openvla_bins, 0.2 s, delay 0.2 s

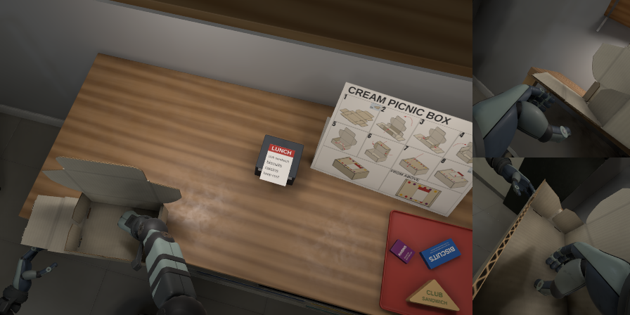R -290 210 1076, -1 38 92, -85 -49 19, 32, tips 14 16 104, 17 60 105, 4 61 105, -10 63 102. L -540 285 1087, 87 -43 25, 49 81 -32, 50, tips 12 -8 105, 18 -71 105, 3 -71 105, -10 -71 102. Base. Camera 1952, 0 -37 -93

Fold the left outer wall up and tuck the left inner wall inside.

128 128 128 128 128 128 90 128 128 128 128 128 128 128 128 128 128 128 128 128 128 128 128 128 128 159 128 128 128 128 128 128 128 128 128 128 128 128 128 128 128
